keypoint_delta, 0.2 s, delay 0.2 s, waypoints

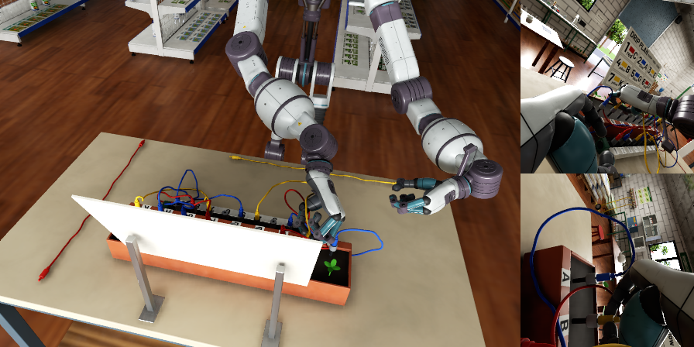R 145 731 579, -50 72 -48, 58 -13 -80, 0, tips 22 40 132, 28 66 135, 9 56 79. L 388 702 725, -86 31 39, 41 0 91, 12, tips 24 -35 133, 26 -81 135, 9 -54 93. Base. Camera 861, 3 66 75, 100 -4 0

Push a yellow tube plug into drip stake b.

R499499499501498497496500504t504515494i503485491m500500500 L500500498501499504497499496t501501500i500499500m500500500 B500499500
